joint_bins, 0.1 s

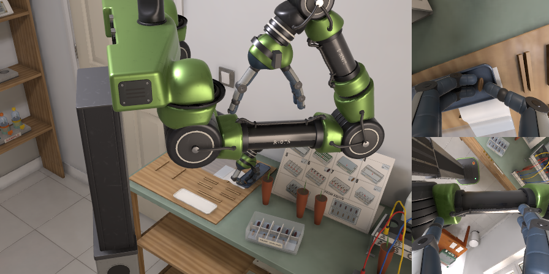R joints 4 80 131 3 109 -2, 244 -236 1645, 0 0 -100, 100 0 0, 126, tips 0 -75 146, 12 74 147, -12 74 147. L joints 33 26 39 -11 -104 -16, 431 470 864, 0 0 -100, -96 -26 0, 11, tips 0 14 129, 12 -14 130, -12 -14 131. Torso joints 842. Base. Camera -67 -1083 2128, 17 83 -54, 98 -21 0

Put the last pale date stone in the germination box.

128 128 128 128 128 128 255 128 128 128 128 128 128 128 128 128 128 128 128 128 128 128 23 128 127 128 128 130 129 128 130 128 128 128 128 128
